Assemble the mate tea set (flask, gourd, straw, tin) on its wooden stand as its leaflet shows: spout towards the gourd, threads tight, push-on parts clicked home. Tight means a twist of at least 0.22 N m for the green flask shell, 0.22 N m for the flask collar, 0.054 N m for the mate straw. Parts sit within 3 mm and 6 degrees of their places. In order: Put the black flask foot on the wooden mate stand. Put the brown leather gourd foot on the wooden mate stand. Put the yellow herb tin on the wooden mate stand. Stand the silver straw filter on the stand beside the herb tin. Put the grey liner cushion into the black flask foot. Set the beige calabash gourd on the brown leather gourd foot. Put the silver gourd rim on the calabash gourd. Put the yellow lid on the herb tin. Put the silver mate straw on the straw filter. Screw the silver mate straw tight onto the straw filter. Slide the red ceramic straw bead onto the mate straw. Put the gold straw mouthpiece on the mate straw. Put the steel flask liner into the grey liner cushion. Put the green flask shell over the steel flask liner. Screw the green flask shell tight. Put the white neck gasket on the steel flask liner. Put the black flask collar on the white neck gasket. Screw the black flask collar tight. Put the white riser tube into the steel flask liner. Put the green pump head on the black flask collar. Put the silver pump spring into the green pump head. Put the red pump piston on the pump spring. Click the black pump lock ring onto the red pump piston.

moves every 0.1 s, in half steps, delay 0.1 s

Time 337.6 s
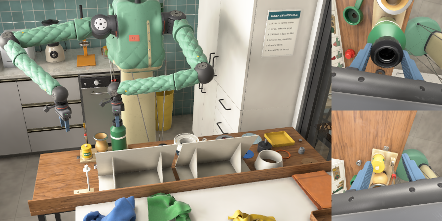C529 R359765680500600500440500580061e273660758 L432767697500600500506500600059e555683700

L502498503498606501500
L502498503500608500500
L501498502499608498500
L501498502497608500500
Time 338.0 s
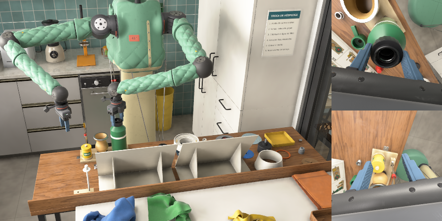C529 R359765680500600500440500580061e273660758 L432767697500600500575499566059e552673697

L501498502498604501500e480464489
L502498503498604501500
L500498503498606501500
L501498504498608501500
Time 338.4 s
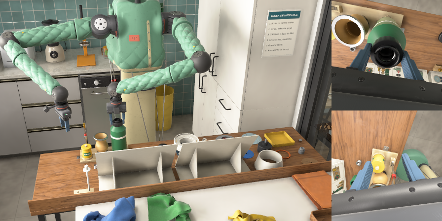C529 R359765680500600500440500580061e273660758 L432767697501600500600499493059e550665695

L500498503498604501500e483470493
L501498502500594503500
L500498503500578503500
L501496504500556503500
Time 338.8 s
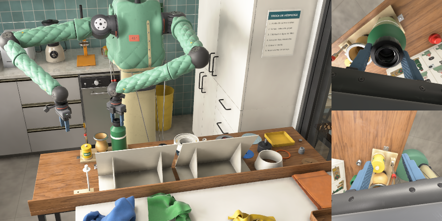C529 R359765680500600500440500580061e273660758 L432767697501600500573499432059e547659694

L501496504501536502500
L501498504501522502500
hold
hold
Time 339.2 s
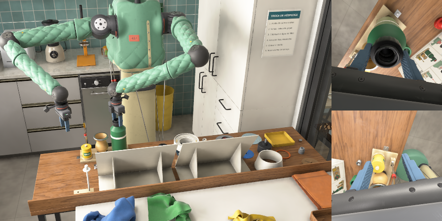C529 R359765680500600500440500580061e273660758 L432767697501600499561499421059e546658694

L501498504501504502510
L501498504501504502509
hold
hold
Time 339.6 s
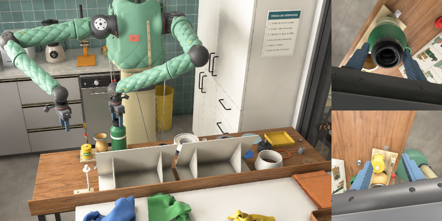C529 R359765680500600500440500580061e273660758 L432767697500600500560500420068e546658694

hold
hold
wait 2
L503498500
hold
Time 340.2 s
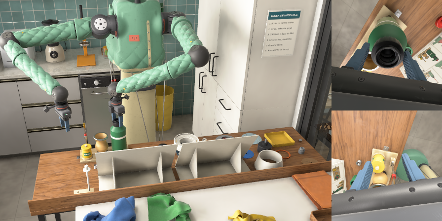C529 R359765680500600500440500580061e273660758 L432767697500600500559500420068e547658694

hold
hold
R513482481500502500500 L502470503
R528468453500504500500 L504442502
R543468429500506500500 L524440496e517464503
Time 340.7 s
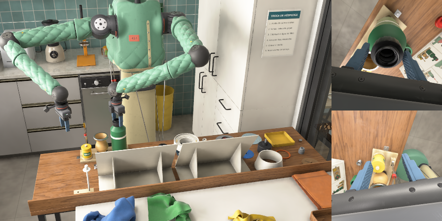C529 R361763677500600500441500581061e275663755 L432763697500600500560500420068e548655694

R551478413500508500473 L549458493e537468508
R555484408498508501500 L578478482
R557488404498508501500 L600492479
R556490405498508501500 L609498475
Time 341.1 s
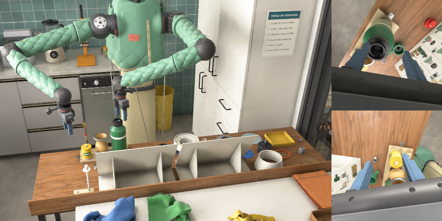C529 R371759658500600500445500584046e283679741 L444756694500600500559500420068e563649698

R554492406498508501500 L609504478
R552492407498508501500 L607510479e576492532
R553492405498508501500 L606512477e573494534
R551494406497508500500 L602516478
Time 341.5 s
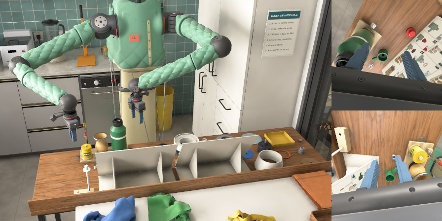C529 R383758637500600501451500587034e297692726 L468757688500600500559500420068e582646706

R554496406497508500500e583544416 L596522480
R554494403498510501500 L575526485
R554498406498508501500 L543528492
R552504407498508501500 L520516498499500498500
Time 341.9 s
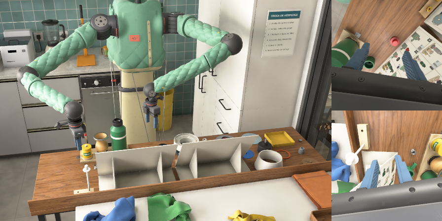C529 R394758616500600500457500590034e313699710 L485763684500600500559501420068e593648712

R548508415498508501500 L506504501
R537516438497506500500
R521520463497504500500
R509512484
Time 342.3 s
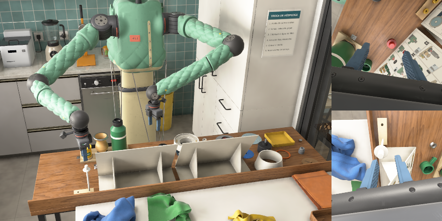C529 R404761599501600500461500592034e327704701 L487765683500600500559500420068e593648712

R503500498
hold
R502498503
hold
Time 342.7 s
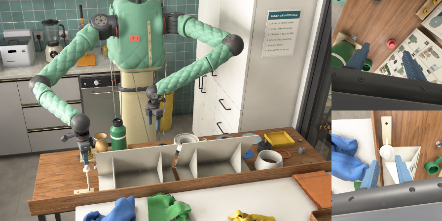C529 R404762598500600500461500592034e328704700 L487765683500600500559500420068e594648713

hold
hold
L500498503
R500496503
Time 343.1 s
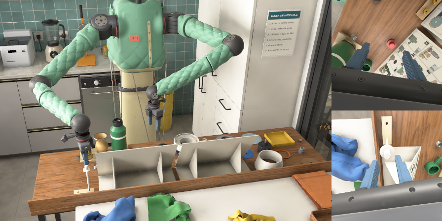C529 R405762598500600500461500592034e328704700 L487765683500600500559500420068e593649712

hold
hold
hold
R502514503e519506489
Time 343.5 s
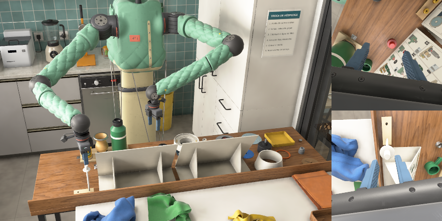C529 R404762598500600500461500592034e328704700 L486765683500600500559500420068e593649712

R503532505501500502500e524510488
R502536503
R502528503
R501520504
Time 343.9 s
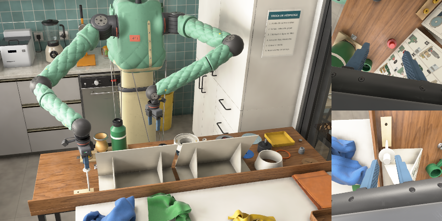C529 R404770598500600500461500592034e329706700 L486765683500600500559500420068e593649712

R502514503
R502506503
hold
hold
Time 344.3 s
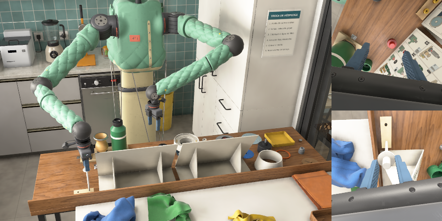C529 R404772598500600500461500592034e329707701 L486765683500600500559500420068e593649712

R501496502500500500497
R501496502500500500496
hold
R502494503500500500497
hold
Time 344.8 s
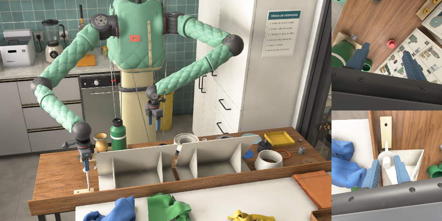C529 R404772598500600500461499592027e329707701 L486765683500600500559500420068e593649712

R502496503500500500497
hold
R501496502500500500497
hold
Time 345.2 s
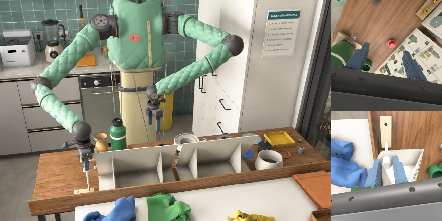C529 R404772598500600501461499592021e329707701 L486765683500600500559500420068e593649712

R502496503498500501497
hold
R501496504500500500497
hold
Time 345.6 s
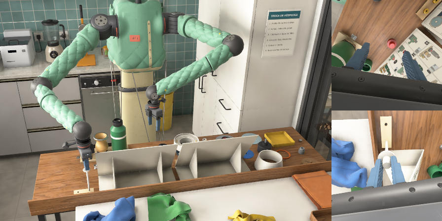C529 R405772598500600500461500592015e329707701 L486765683500600500559500420068e593649712

R501496502500500500497
R501496502
hold
hold
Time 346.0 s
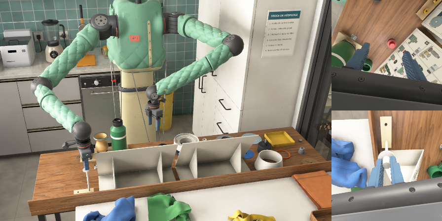C529 R404772598500600500461499592015e329707701 L486765683500600500559500420068e593649712

hold
hold
hold
R502494503
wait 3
R501466504
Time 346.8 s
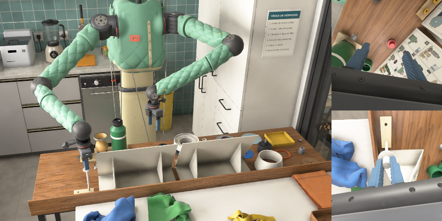C529 R404772598500600500461499592015e329707701 L486765683500600500559500420068e593649712

R501432504
R501408502
R502400503e505468479 L502498503
R500388503500498500500e504462478
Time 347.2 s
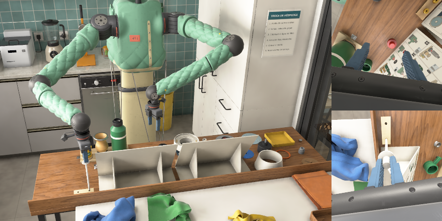C529 R404755598500600500461500592015e327701699 L486765683500600500559500420068e593649712

R501386504500496500500e506462477
R502386503500496500500e510464476
R503384505500496500500e512464475
R505384514500496500500e511464478
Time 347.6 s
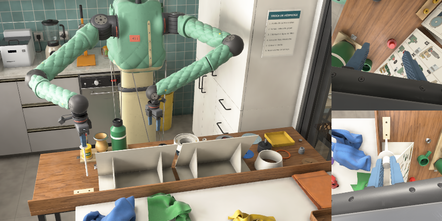C529 R404731598500600500458500591015e325692697 L487765683500600500559500420068e593649712

R508390526e509470481
R511394541500496500500e502468486
R518402558e489450491
R523418574500496500500e480448499
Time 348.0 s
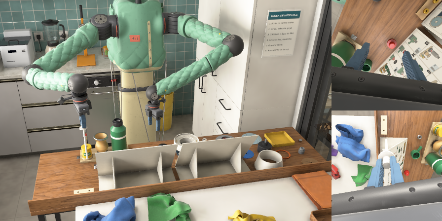C529 R407710606500600499456500590015e321683696 L486765683500600500559500420068e593649712

R525436588e476448504
R528456600503496500500e477464509
R533470606e482484510
R534486608502496499500
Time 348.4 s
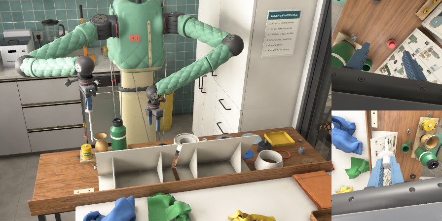C529 R412699626499600500454500589015e313674700 L486765683500600500559500420068e593649712

R532492609502496499500
R532496609502496499500
R535498612e490494510
R535498612503496500500e489476505
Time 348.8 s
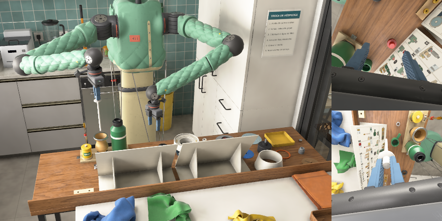C529 R418699649500600499451500587015e309674704 L486765683500600500559500420068e593649712

R534496615e494482502
R536500614500496500500
R535500612500496500500
R534504608502496499500
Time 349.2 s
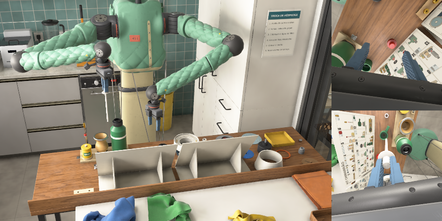C529 R425699672499600499449500586015e307671705 L487765683500600500559500420068e593649712

R533512606
R532524605503496500500
R527534591
R520542564
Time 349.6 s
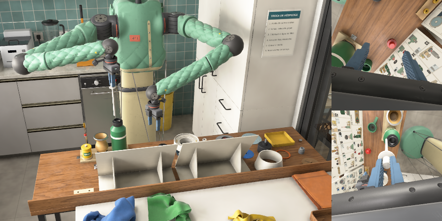C529 R431704693499600500447500585015e310675704 L486765683500600500559500420068e593649712

R512540531500498500500
R505524511
hold
R501500504502500499500
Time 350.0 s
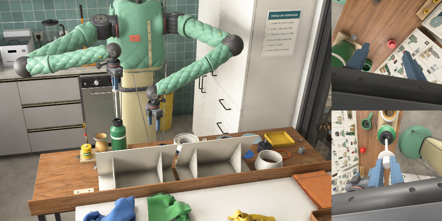C529 R432710697499600500446500584015e310679704 L486765683500600500559500420068e593649712

hold
hold
hold
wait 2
R504498502
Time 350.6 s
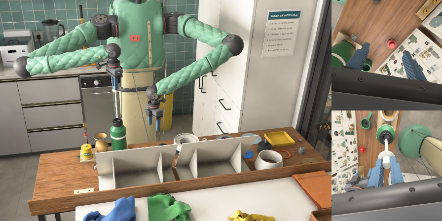C529 R432710697500600501446499584015e310679705 L487765683500600500559500420068e593649712

hold
hold
hold
R502528503e496506505
R502562503e496522512
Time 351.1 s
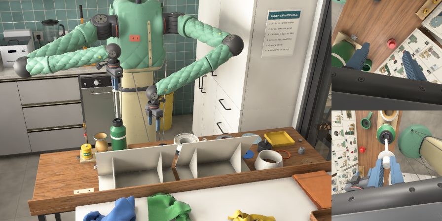C529 R432711697500600501446499584015e309679705 L486765683500600500559500420068e593649712

R501582502
R501590502
R502596503
R502598503
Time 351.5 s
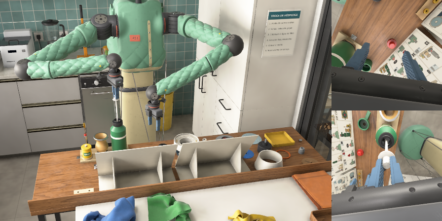C529 R432729697500600501446499584015e308687709 L486765683500600500559500420068e593649712

R502594503
R501588502497500500500e502532513
R501574502e506524508
R502554503
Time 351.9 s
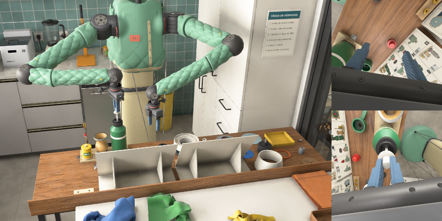C529 R432750696500600500446499584015e308694713 L487765683500600500559500420068e593649712

R502524503
R500506503
hold
hold
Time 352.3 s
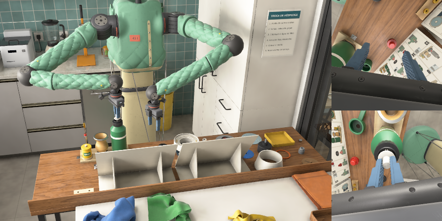C529 R432755697500600500446500584015e308695714 L486765683500600500559500420068e593649712

R502502503
R504508502
R504512502
R502510503
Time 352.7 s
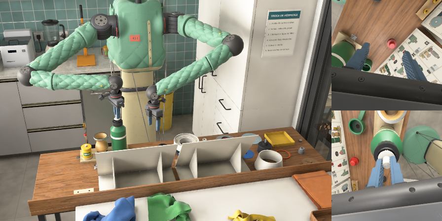C529 R432757697500600500446500584015e308696714 L486765683500600500559500420068e593649712

R502510503
R501508502
R501504502
hold
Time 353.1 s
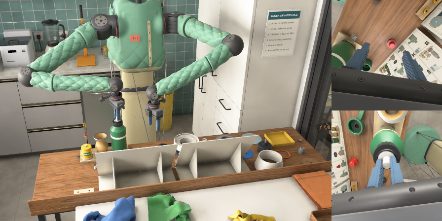C529 R432759696500600500446500584015e308697714 L486765683500600500559500420068e593649712

R502498503
hold
R502498503500500500508
hold
hold
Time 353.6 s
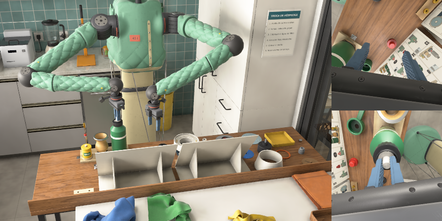C529 R433759696500600500446500584022e308697714 L487765683500600500559500420068e593649712

hold
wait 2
R500470503
R491444501 L497498502500496500500
R468430496 L478498496500480500500
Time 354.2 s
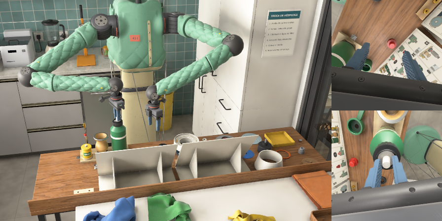C529 R432756696500600500446500584023e307695714 L486765683500600500560500420068e593649712

R442430490 L454502486500462500500
R419432486e438428544 L428520477500444500500e436540464
R410436483e435424553 L415540472498430501510e418558462
R409442481 L409552471498426501500e413574463
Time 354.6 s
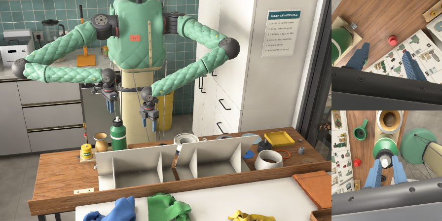C529 R418742694500600500446500584023e294680724 L475768679500600500582500443068e581656705

R411444481 L413554470498426501500e415574469
R413444483 L417558472500424500500e414576475
R411444484 L417560472498422501500e410582480
R411446484 L417560472498424501500e409582485
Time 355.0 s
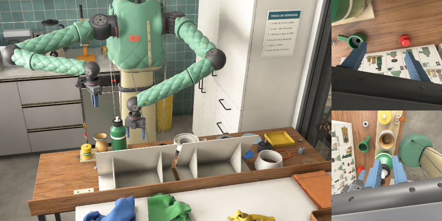C529 R399730689500600500446500584023e282665740 L456781672501600501600499495078e564671700

R407446482 L417562472498424501500e404580489
R407448482 L421562475498428501500
R407450482 L428564477498432501500
R410456483 L451554483498446501500
